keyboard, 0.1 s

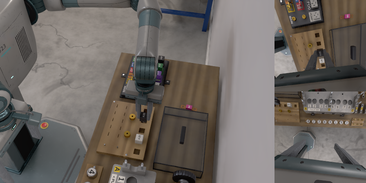R -301 769 414, 0 100 0, -32 0 -95, 128. L 28 1009 715, 0 100 0, 97 0 -24, 27. Camera 1085, 0 77 64, 100 0 0

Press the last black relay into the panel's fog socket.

L> d6 r1 w22 x26
